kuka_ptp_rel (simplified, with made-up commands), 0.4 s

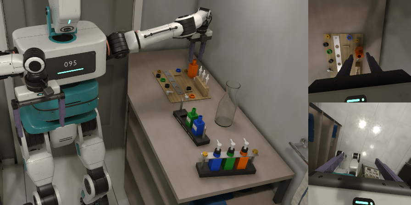R joints 121 47 -91 121 -61 97 -104, 333 -168 257, 0 0 -100, 0 -100 0, 128. L joints 139 70 65 59 65 79 48, -76 776 122, 0 0 -100, 3 100 0, 52. Torso joints 326. Base. Camera 1310 -381 1088, -67 45 -58, 49 87 10

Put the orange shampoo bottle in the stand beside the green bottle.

L: PTP_REL {A1 -0.74, A2 2.74, A3 6.18, A4 -0.33, A5 -1.63, A6 -5.36, A7 -0.19}
